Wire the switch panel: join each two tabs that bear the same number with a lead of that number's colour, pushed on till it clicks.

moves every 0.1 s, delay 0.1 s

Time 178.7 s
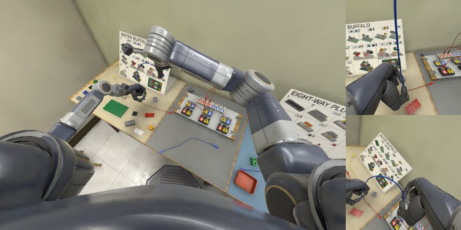C560 R486596360495600505510495599001t519534607i521554608m506545563r490543556l478542551e559572315 L456646364550585486471501404001t517466607i518444609m506457574r490460566l478461559e392602275

Lt501497498i501504497m500500497r500500497l501500498
Lt501496498i501504497
Lt501495498i501505497m500500497r500500497l501500497
Lm500500497r500500497
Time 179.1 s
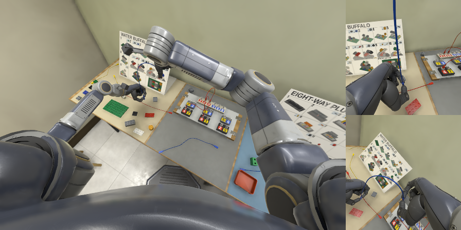C560 R486596360495600505510495599001t519534607i521554608m506545563r490543556l478542551e559572315 L456646364550585486471501404000t518466606i519445608m506457571r490460563l479461557e392602275

Lm500500497r500500497l501500498
Lm500500497r500500497l500500498
hold
R502500499 L502499499m500500497r500500497l500500498
R507501499500500501500 L506497501
R514502500501501502500 L513494502501501500500m500500497r500499498l500499498
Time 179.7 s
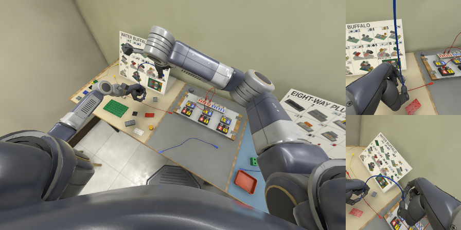C560 R487596360495600505510495599001t519534607i521554608m506545563r490543556l478542551e559572314 L456646364550585486471501404000t518466606i519445608m507457567r490460559l479460554e392602275

R524505502502503504500 L522489504501502500500
R534507503502505506500e533514490 L531485506
R543510504502506508500e541516485 L539482508501502501500m500499498r499499499l500499499
R548512505503506508500 L544480509501503501500e510487534
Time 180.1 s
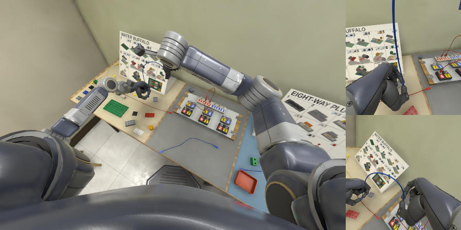C560 R496599362490599508515494599001t519534607i521554608m506545563r490543556l478542551e569576312 L465642366550585486469502405000t518466606i519445608m507457564r491459558l479459552e394600280

R550512505503506509500 L546478510501503500500e513485536
R550512504503506509500 L546478510501503500500m500499500r500499499l500499499e517486535
R549512504503507509500 L546478509502503501500e521486535
R549512505503507508500 L545479509502503501500e523485534
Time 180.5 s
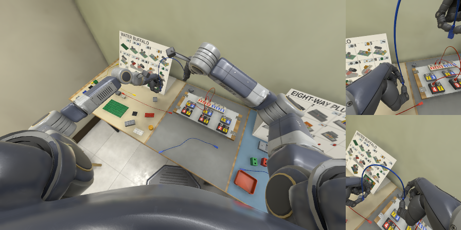C560 R516604364478597513525492597001t519534607i521554608m506545563r490543556l478542551e588586300 L484633371548586484465503407000t518466606i519445608m507455563r490458557l478458552e399594295

R549512505503506508500 L545478510501503500500e526485533
R549513505503506509500 L545479510501503500500e529485531
R549513505503507509500 L545479510502503500500e532484529
R549512505503507508500t502508496i500493496 L545479510502503500500e534483527
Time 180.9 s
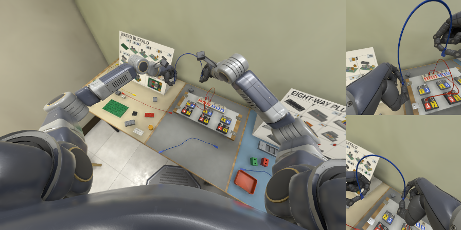C560 R540610367465591521537492593001t519534607i521554608m506545563r490543556l478542551e601598279 L507623376546587483459504409001t518466606i519445608m507455563r490458556l478458551e413585312

R548512504503507508500 L545478510501502500500
R547513504503507508500 L544479509501502500500
R543511504503506508500 L539481508502503500500
R536509503502505507500 L532484507
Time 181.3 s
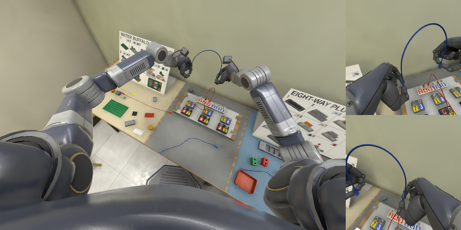C560 R561616370457585529547493588001t519534607i520554608m506545563r490543556l478542551e603606265 L526613381545587482455505411001t518465606i519445608m507455563r490458556l478458551e429579321

R525506502502504504500e502502489 L523488505501501500500
R515503501501502502500e502500494 L514492502
R506501500e501500498 L505495501
L500498499
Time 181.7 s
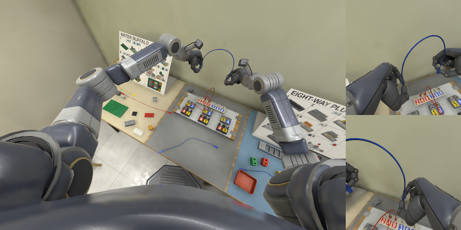C560 R570618371453582533551495586001t519534607i520554608m506545563r490543556l478542551e603607261 L535609383545588482454506412001t518465606i519445608m507455563r490458556l478458551e435576324

hold
hold
R499499499 L499500499
hold
R498499499 L499499499500501500500
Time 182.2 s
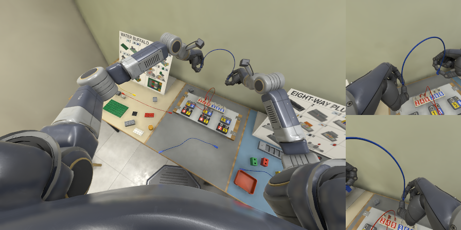C560 R571618371453582533551495586001t519534607i520554608m506545563r490543556l478542551e603607261 L536609383545588483454506411001t518465606i519445608m507455563r490458556l478458551e436576324

R497499499
R497499499
hold
hold
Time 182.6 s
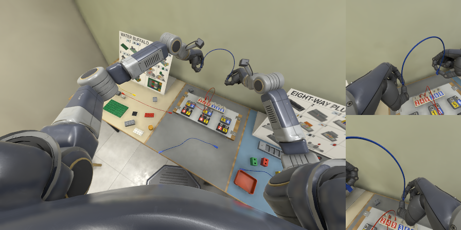C560 R570618371453582533551495586001t519534607i520554608m506545563r490543556l478542551e603607261 L536609383545588482453506412001t518465606i519445608m507455563r490458556l478458551e436576324

L499500498
R499503499e500504501 L499504498e500502501
R499511499e500511501 L499512499e501509501
R499519499e499518501 L499518499e502518500
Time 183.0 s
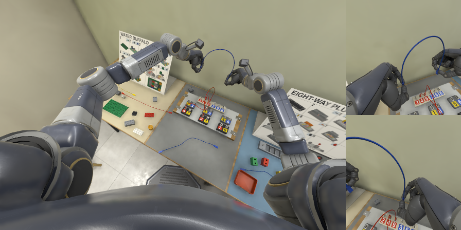C560 R570618371453582533551495586001t519534607i520554608m506545563r490543556l478542551e603606261 L536609383545588482453506412001t518465606i519445608m507455563r490458556l478458551e436575324

R500524500e498522500 L499523499e502523499
R500523500e499522500 L499523499e502522500
R499520499e500520501 L499521499e502521500
R499517498e501519501 L499517499e502520500
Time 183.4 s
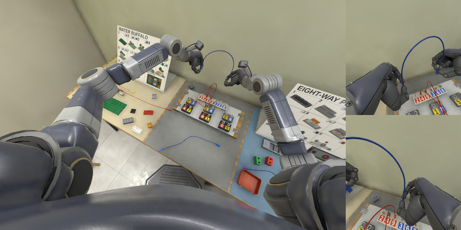C560 R570620372453582533551495586001t519534607i520554608m506545563r490543556l478542551e602607260 L536611383545588482453506412001t518465606i519445608m507455563r490458556l478458551e436575324

R499512498e503516503 L499512498e501517501
R499504499
hold
L499498499
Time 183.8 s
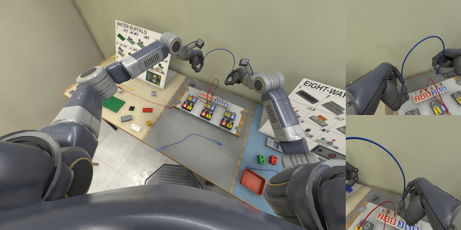C560 R570618371453582533551495586001t519534607i520554608m506545563r490543556l478542551e603607261 L536609383545588482453506412001t518465606i519445608m507455563r490458556l478458551e436575324

hold
hold
R500504499500500501500 L499501499t499495498i501506497r500499500
R500509499 L498503499t500493497i502508496
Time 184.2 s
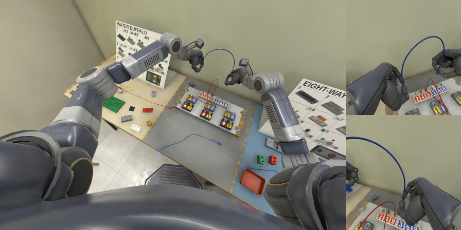C560 R570618371453582533551495586001t519534607i520554608m506545563r490543556l478542551e603607261 L536609383545588482453506412001t518465606i519445608m507455563r490458556l478458551e436575324

R499515499 L498505499
R499522499 L498507499t501492496i502509495
R500529499 L499509498500499500500
R500534499e490511491 L499510498
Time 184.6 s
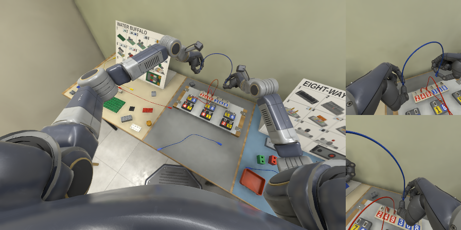C560 R571627371452582533551495586001t519534607i520554608m506545563r490543556l478542551e601610259 L536612383545588482453506412000t517465606i520445608m507455563r490457556l478458551e436577324

R499536498e491510492 L499510499
R499535498501501500500e490510493 L499511499
R499531499 L499510499
R499526499500500500500 L499507499
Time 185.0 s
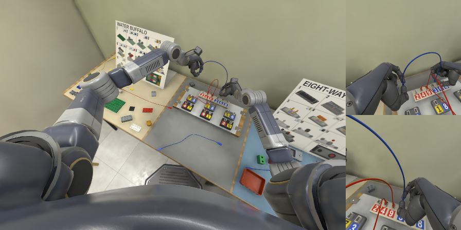C560 R570642371452581534552495586001t519534607i520554608m506545563r490543556l478542551e596615255 L536617383545588482454506411000t517465606i521445608m507455563r490457556l478458551e436579323

R500518499 L499505499
R499511499 L499503498
R499505499
Rt500509496
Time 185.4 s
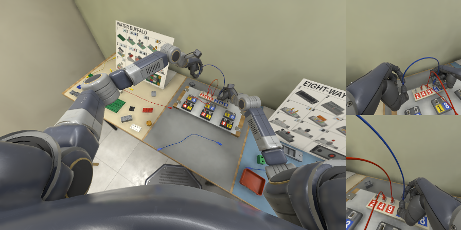C560 R570650371452581533551495586001t519534607i520554608m506545563r490543556l478542551e593617254 L535619383545588482454506411000t517465606i521445608m507455563r490457556l478458551e436580322

hold
hold
hold
hold
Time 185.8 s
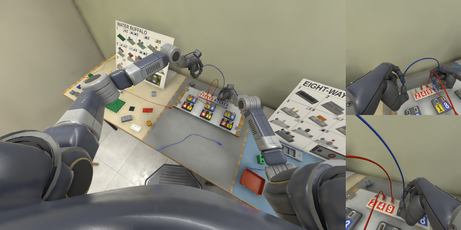C560 R570650371452581533551495586001t519534607i520554609m506545563r490543556l478542551e593617254 L535619383545588482454506411000t517465606i521445608m507455563r490457556l478458551e436580322

L498499499
hold
Lt502492497
hold
hold
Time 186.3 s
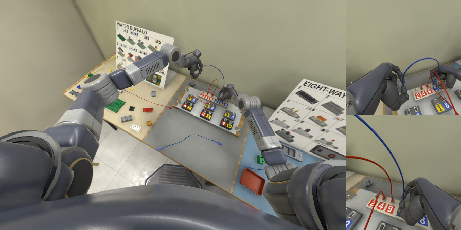C560 R571650371452581533551495586001t519534607i520554609m506545563r490543556l478542551e593617254 L535619383545588483454506411000t517465606i521445608m507455563r490457556l478458551e436580322

hold
hold
hold
R500501500499500496500
R501503500498500492500
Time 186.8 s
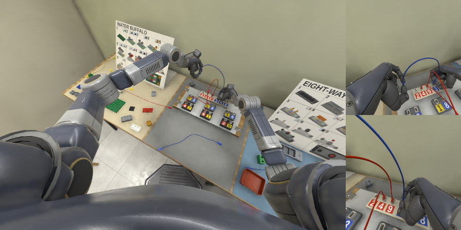C560 R571650371453582533551495586001t519534607i520554609m506545563r490543556l478542551e593617254 L535619383545588483454506411000t517465606i521445608m507455563r490457556l478458551e436581322

R500503500
R499502499
R499502499
R500503499
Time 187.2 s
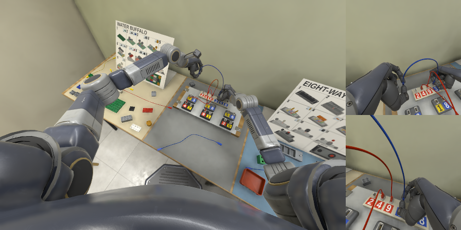C560 R571652372458585532551493586001t519534607i520554609m506545563r490543556l478542551e593617255 L535619383545588483454506411000t517465606i521445608m507455563r490457556l478458551e436580322

Lt503492496
hold
hold
hold
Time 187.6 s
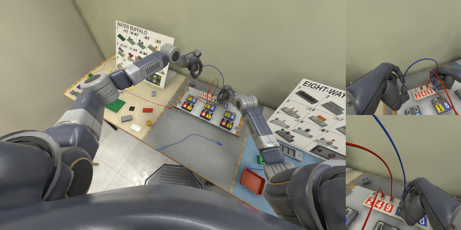C560 R571652372458585532551493586001t519534607i520554609m506545563r490543556l478542551e593617255 L535619383545588483454506411000t519465606i521445608m507455563r490457556l478458551e436581322

hold
hold
hold
R499503499
R499507498t501513493i501489493m500500501
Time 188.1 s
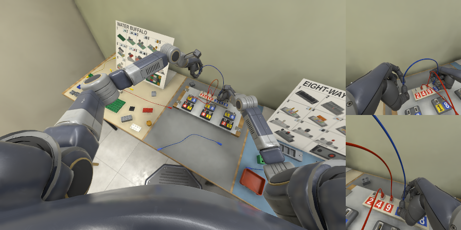C560 R571652372458585532551493586001t519534607i520554608m506545563r490543556l478542551e593617255 L535619383545588483454506411000t519465606i521445608m507455563r490457556l478458551e436581322

R499509497t501516490i502485490
R499511497t501517490
R498512498i502484490m500500499
R498512497
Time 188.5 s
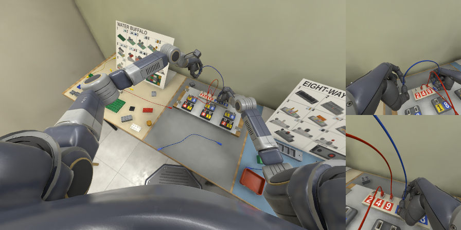C560 R571654372458585533551492586001t520535606i519555608m506545563r490543556l478542551e592618254 L535619383545588483454506411000t519465606i521445608m507455563r490457556l478458551e436581323

R498512497
hold
R498511497 L500500500
hold
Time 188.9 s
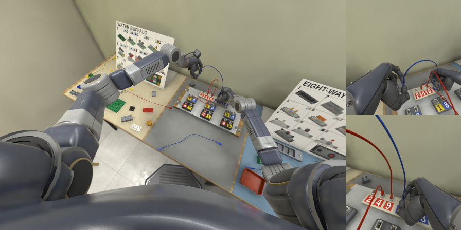C560 R571655372458585533551492586000t521535605i519555608m506545562r490543556l478542551e592619254 L535619383545588483454506411000t519465606i521445608m507455563r490457556l478458551e437581323

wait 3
R498512497
R498514496
hold
hold
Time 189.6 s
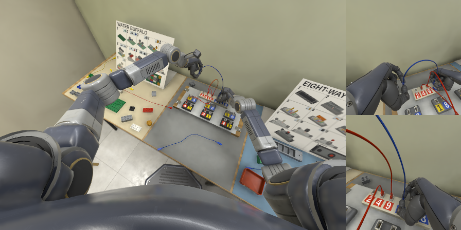C560 R571655372458584533551492585000t521535605i519555608m506545562r490543556l478542551e591619254 L535619384545588483454506411000t519465606i521445608m507455563r490457556l478458551e437581323

hold
hold
R499508498t499514494i503484491e502499502
R499503498t499510496i502488494e504497503
R499502497t500503498i501496498
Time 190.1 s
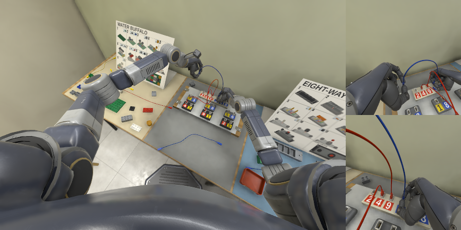C560 R571655372458585533551492586000t521535605i519555608m506545562r490543556l478542551e592618255 L535619384545588483454506411000t519465606i521445608m507455563r490457556l478458551e437581323

R499502496t501500500i501500500
R499500496t501498500i501502500
R499496496t500496501i500503500
R500491497500500502500t500495501i500503500
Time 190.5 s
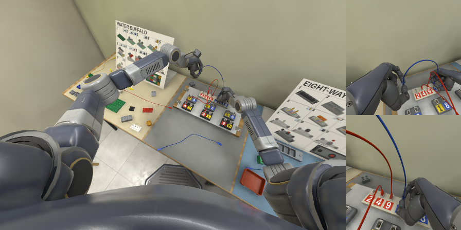C560 R571654371458585532551493586002t521535605i519557609m506545562r490543556l478542551e592618254 L535619383545588482454506411000t519465606i521445608m507455563r490457556l478458551e436580322

R501485498501500503500t498491501i498512499m500499504r500498504l500499503
R502480499501500503500t497489500i498516498m500498507r500499504
R502477499501500503500t497499500i498504499m500499508r500498507l501498506
R503473498501500502500t498495500i499505500m500499507l501499503 L500500499
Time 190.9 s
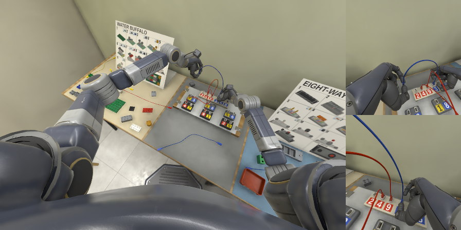C560 R571649370455583532551495586016t519525606i518568608m506544566r490542559l478541553e594617253 L535619383545588483454506411000t519465606i521445608m507455563r490457556l478458551e436580322

R503471497501500502500t497489505i498510505m500500505r500500504l500500503e511491503
R503468497t497489504i498512504r500500502l500500502
R503465497t498491504r500500502
R503463497t499497501m500500501
